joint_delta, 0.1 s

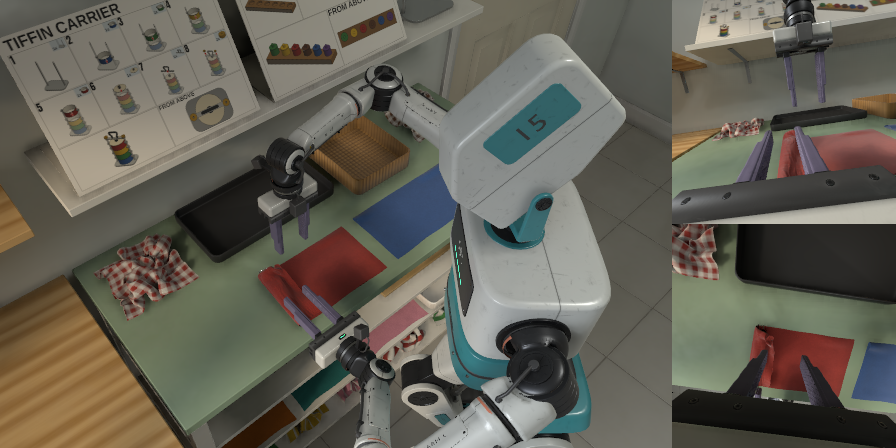R joints 105 44 -102 98 -80 87 100, 480 -218 902, 0 0 -100, -74 -67 0, 60. L joints 62 29 -114 111 121 51 119, 458 -89 855, 67 -74 0, -74 -67 0, 40. Torso joints 293. Base. Camera 360 675 1942, 1 -67 -74, -100 -2 0

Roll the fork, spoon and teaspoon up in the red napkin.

L496499500495494499503500
